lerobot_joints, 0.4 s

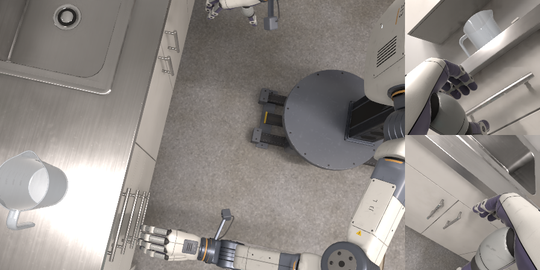R joints 100 21 -82 108 -115 96 -96, 521 2 955, 0 0 -100, 100 0 0, 96, tips 15 -12 123, 21 106 124, 4 106 125, -13 107 122, -28 104 102. L joints 100 75 -146 77 98 53 7, 619 581 819, 88 -1 -48, -48 0 -88, 48, tips 15 -15 124, 21 -78 126, 4 -79 125, -12 -79 122, -27 -81 109. Torso joints 542. Base. Camera 502 482 1849, 3 -18 -98, -98 -21 0
{"right_j1.pos": 99.7, "right_j2.pos": 21.0, "right_j3.pos": -81.6, "right_j4.pos": 108.2, "right_j5.pos": -114.9, "right_j6.pos": 95.9, "right_j7.pos": -96.1, "right_grip.pos": 100, "right_thumb_x.pos": 14.9, "right_thumb_y.pos": -12.0, "right_thumb_z.pos": 123.1, "right_index_x.pos": 21.1, "right_index_y.pos": 105.6, "right_index_z.pos": 124.2, "right_middle_x.pos": 3.9, "right_middle_y.pos": 106.3, "right_middle_z.pos": 125.3, "right_ring_x.pos": -12.6, "right_ring_y.pos": 106.7, "right_ring_z.pos": 121.6, "right_little_x.pos": -28.2, "right_little_y.pos": 104.4, "right_little_z.pos": 102.2, "left_j1.pos": 99.7, "left_j2.pos": 75.2, "left_j3.pos": -146.3, "left_j4.pos": 76.5, "left_j5.pos": 98.0, "left_j6.pos": 53.1, "left_j7.pos": 6.7, "left_grip.pos": 50, "left_thumb_x.pos": 15.2, "left_thumb_y.pos": -15.3, "left_thumb_z.pos": 124.3, "left_index_x.pos": 20.9, "left_index_y.pos": -78.1, "left_index_z.pos": 125.5, "left_middle_x.pos": 4.1, "left_middle_y.pos": -78.7, "left_middle_z.pos": 125.4, "left_ring_x.pos": -12.4, "left_ring_y.pos": -78.9, "left_ring_z.pos": 121.7, "left_little_x.pos": -27.5, "left_little_y.pos": -80.9, "left_little_z.pos": 109.2, "t1.pos": 541.8, "forward.pos": 0.0, "left.pos": 0.0, "turn_left.pos": 0.0}

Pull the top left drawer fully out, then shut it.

{"right_j1.pos": 99.6, "right_j2.pos": 21.0, "right_j3.pos": -81.5, "right_j4.pos": 108.1, "right_j5.pos": -114.8, "right_j6.pos": 95.9, "right_j7.pos": -96.2, "right_grip.pos": 100, "right_thumb_x.pos": 14.9, "right_thumb_y.pos": -12.0, "right_thumb_z.pos": 123.1, "right_index_x.pos": 21.1, "right_index_y.pos": 105.6, "right_index_z.pos": 124.3, "right_middle_x.pos": 3.9, "right_middle_y.pos": 106.3, "right_middle_z.pos": 125.3, "right_ring_x.pos": -12.6, "right_ring_y.pos": 106.7, "right_ring_z.pos": 121.6, "right_little_x.pos": -28.2, "right_little_y.pos": 104.3, "right_little_z.pos": 102.2, "left_j1.pos": 90.2, "left_j2.pos": 69.4, "left_j3.pos": -141.2, "left_j4.pos": 69.4, "left_j5.pos": 101.7, "left_j6.pos": 59.3, "left_j7.pos": 8.4, "left_grip.pos": 50, "left_thumb_x.pos": 15.2, "left_thumb_y.pos": -14.6, "left_thumb_z.pos": 124.3, "left_index_x.pos": 21.0, "left_index_y.pos": -78.1, "left_index_z.pos": 125.5, "left_middle_x.pos": 4.1, "left_middle_y.pos": -78.6, "left_middle_z.pos": 125.4, "left_ring_x.pos": -12.5, "left_ring_y.pos": -78.8, "left_ring_z.pos": 121.6, "left_little_x.pos": -27.4, "left_little_y.pos": -81.4, "left_little_z.pos": 109.0, "t1.pos": 541.6, "forward.pos": 0.0, "left.pos": 0.0, "turn_left.pos": 0.0}
